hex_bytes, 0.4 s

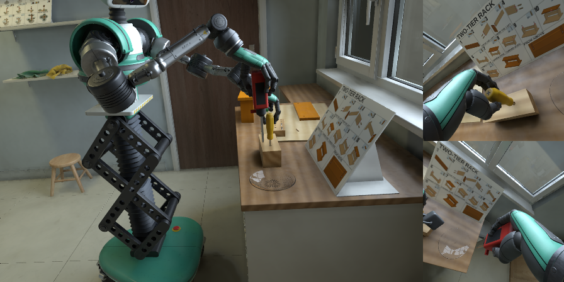R 120 209 926, 3 100 2, 99 -3 -17, 24, tips -3 28 121, 21 57 123, 6 77 125, -13 80 121, -27 72 109. L 189 377 1153, 3 100 3, -99 3 -16, 16, tips 15 -30 124, 24 -64 126, 6 -59 125, -10 -43 56, -22 -42 50. Base. Camera 1291, -3 36 93, 100 9 0

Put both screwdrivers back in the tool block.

800800800800800800E878008008008008008008008008008008008008008008007FB800820800800800FD2800800800800800800800800800800800800800800800800800800
